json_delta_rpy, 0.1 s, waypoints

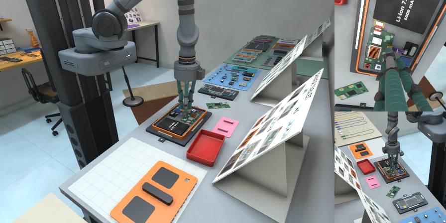R 450 117 56, 0 0 -100, -50 -87 0, 24. Base. Camera 800 -539 488, -48 71 -52, 83 55 -2

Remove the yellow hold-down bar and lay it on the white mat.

{"arm": {"position": {"x": -0.9, "y": -19.8, "z": 9.3}, "rotation": {"roll": -0.1, "pitch": 0.6, "yaw": 0.1}, "grip": 0.00}, "base": {"forward": 0.0, "left": -0.5, "turn_left": 0.0}}
